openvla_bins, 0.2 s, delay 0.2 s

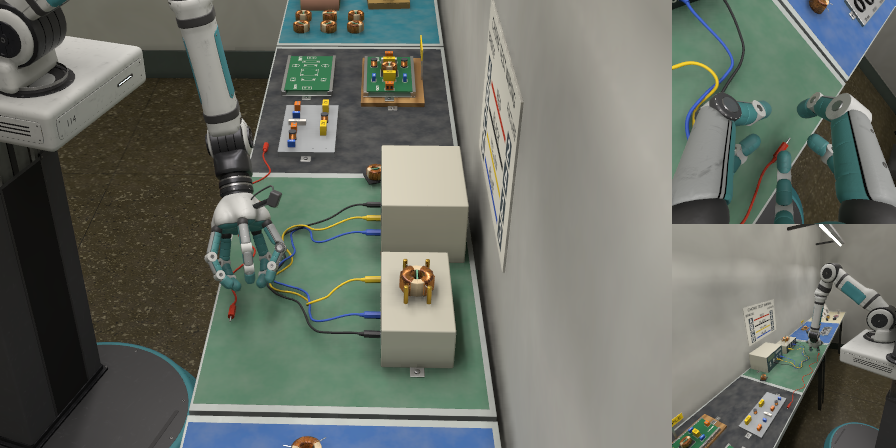R -151 95 1593, 15 97 -20, -97 19 15, 56, tips 0 -36 147, 34 -11 146, 22 29 146, -21 29 146, -35 -11 146. Base. Camera 1037, -1 -83 -55

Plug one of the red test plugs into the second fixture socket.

126 135 136 128 134 132 90 128 128 128 128 128 128 128 128 128 128 128 128 128 128 128 128 128 128
